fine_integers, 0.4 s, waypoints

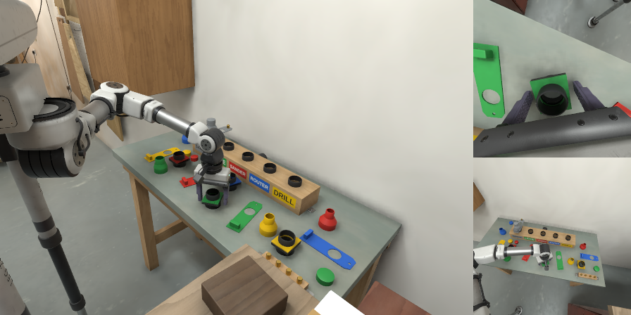R 633 107 23, 0 0 -100, -84 54 -1, 80. Base. Camera 416 -662 640, 32 81 -49, 94 -35 3
63278,10670,2329,-15071,27544,-103,8000,0,0,0

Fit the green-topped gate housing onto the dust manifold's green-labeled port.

63278,10665,2228,-15075,27536,-104,4600,0,0,0
